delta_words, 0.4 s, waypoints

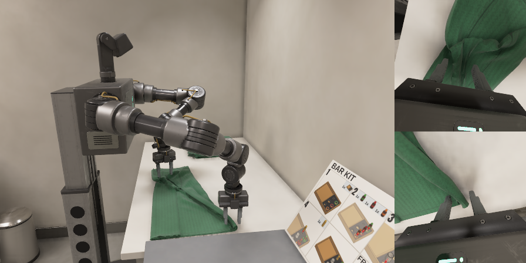R 129 640 956, 0 100 0, 100 0 4, 42. L -179 609 1339, 0 100 0, 88 0 47, 56. Base. Camera 1470, 0 27 96, 100 2 0

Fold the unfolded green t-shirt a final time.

R left 3 up 24 near 1 ccw 1 open 2 L right 0 B500500500
